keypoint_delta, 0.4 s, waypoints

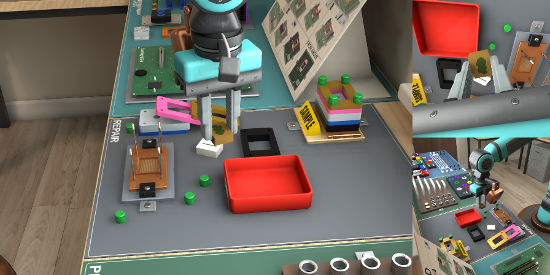R 6 402 644, 0 100 0, -93 0 -37, 29. Camera 506, -2 55 84, 100 3 0

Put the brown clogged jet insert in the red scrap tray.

R567536481488499503514499496
